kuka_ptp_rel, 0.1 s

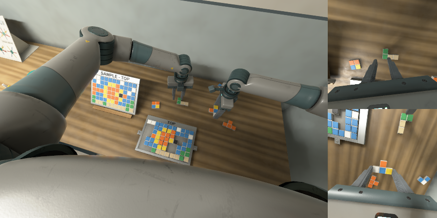R joints 62 45 -90 111 64 -79 -18, 515 -229 89, 0 0 -100, 100 -6 0, 73. L joints 76 11 -109 84 -102 68 -94, 582 -7 69, -1 0 -100, 14 -99 0, 38. Torso joints 864. Base. Head 9 62. Camera 121 8 770, 47 7 -88, 15 -99 0

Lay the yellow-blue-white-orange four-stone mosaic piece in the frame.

R: PTP_REL {A1 0.11, A2 -1.90, A3 -1.62, A4 2.80, A5 -1.27, A6 -0.94, A7 -3.76}
R: GRIP(62.8)
L: PTP_REL {A1 -0.62, A2 -0.78, A3 -0.19, A4 -2.17, A5 0.34, A6 -0.53, A7 -3.71}
